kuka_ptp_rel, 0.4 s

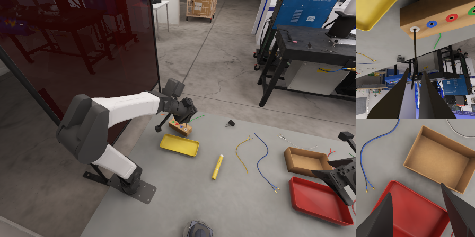R joints -27 -13 122 58 68 108, 351 -336 131, 35 24 -91, 71 -70 10, 75. L joints 13 -14 130 19 74 -32, 394 197 111, 60 -43 -68, 71 67 20, 22. Camera -86 32 646, 64 27 -72, 40 -92 0

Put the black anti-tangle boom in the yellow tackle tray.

L: PTP_REL {A1 0.56, A2 0.90, A3 0.67, A4 -3.10, A5 -0.19, A6 0.05}
